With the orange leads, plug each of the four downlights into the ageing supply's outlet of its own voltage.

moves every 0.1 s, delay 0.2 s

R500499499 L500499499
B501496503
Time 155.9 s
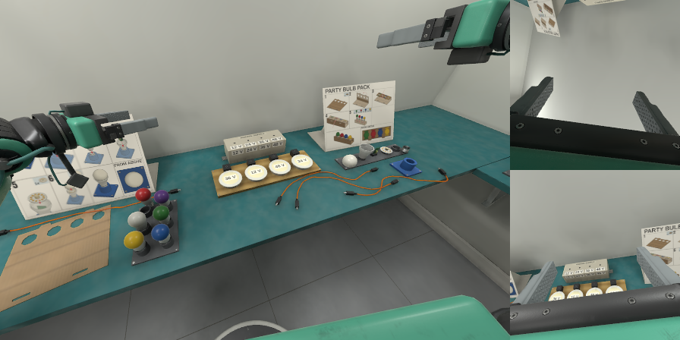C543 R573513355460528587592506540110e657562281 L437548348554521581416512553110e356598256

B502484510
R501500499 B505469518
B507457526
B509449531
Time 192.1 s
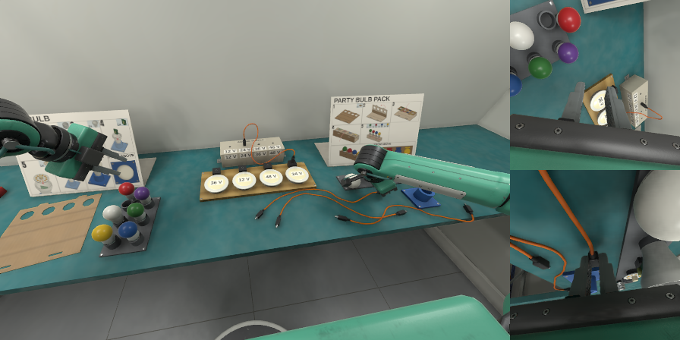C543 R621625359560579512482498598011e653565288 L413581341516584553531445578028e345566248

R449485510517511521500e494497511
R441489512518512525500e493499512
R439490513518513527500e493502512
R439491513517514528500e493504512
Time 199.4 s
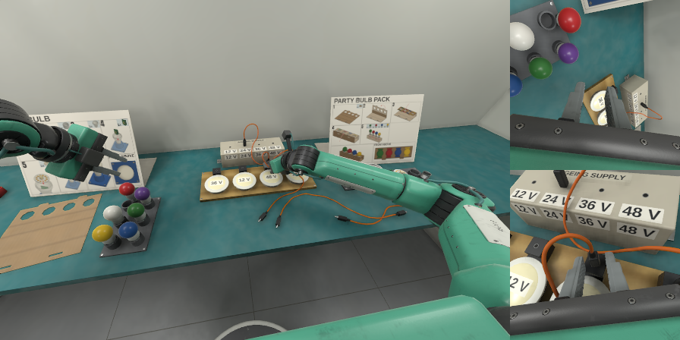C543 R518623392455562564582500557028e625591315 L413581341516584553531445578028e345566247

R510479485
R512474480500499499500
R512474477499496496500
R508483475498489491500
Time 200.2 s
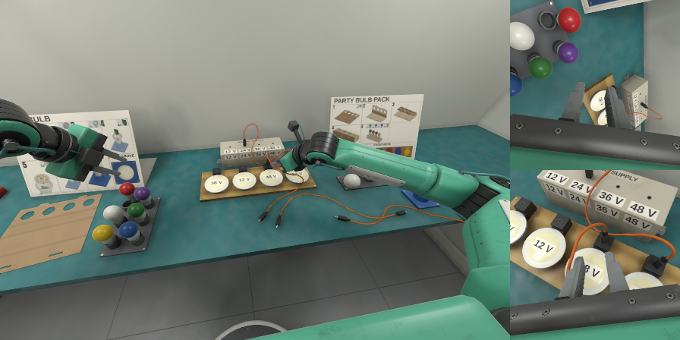C543 R523611376454574549563489577028e633578312 L413581341516584553531445578028e345566248

R494508471494467485500
R495507472494467489500
R495506472493466492500
R495506472493465494500
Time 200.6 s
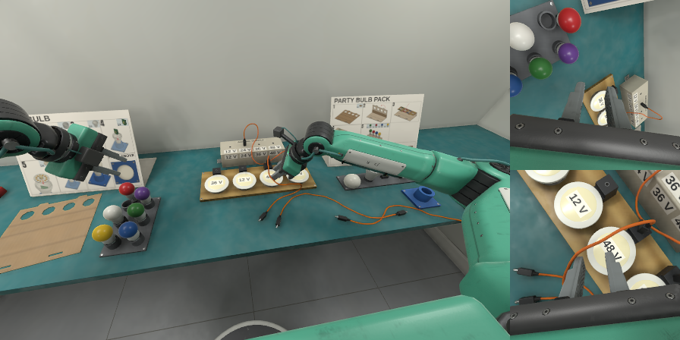C543 R521614366455586523524486596028e631573316 L413581341516584553531445578028e345566248

R495506472493464497500
R495506471493464500500
R496505472493465503500
R496505472492466506500
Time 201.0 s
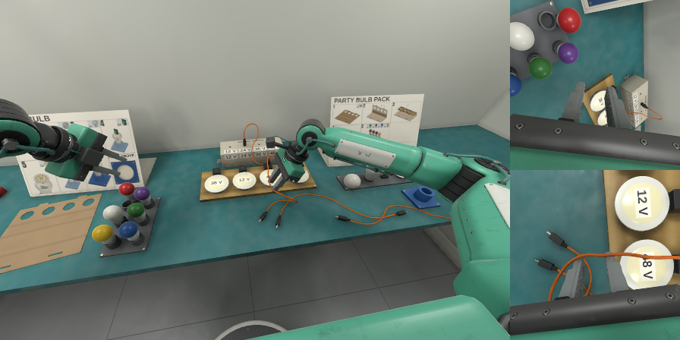C543 R518617352458590486465498594028e625575320 L413581341516584553531445578028e345566248

R496505474492469507500
R496507479494475508500
R497508485495482507500
R499507492497491504500
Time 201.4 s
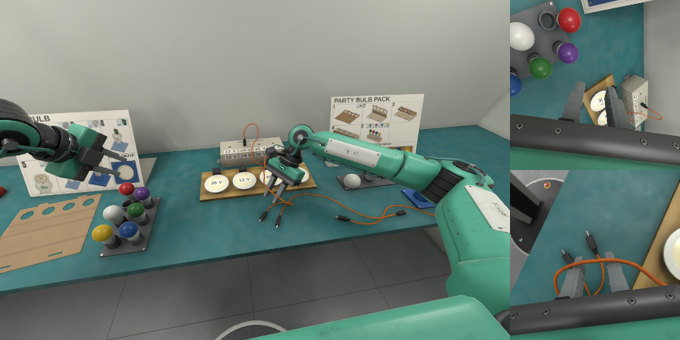C543 R516620341462582458427501568028e620580322 L413581341516584553531445578028e345566248

R501504497499496501500
hold
R500500499
hold
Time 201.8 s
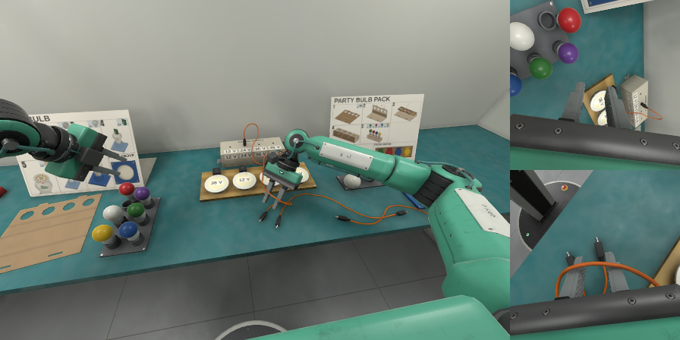C543 R516622339463580452421500561028e618583323 L413581341516584553531445578028e345566248

hold
R500501498499500501500
R498503497497499502500
R493510494493496505500
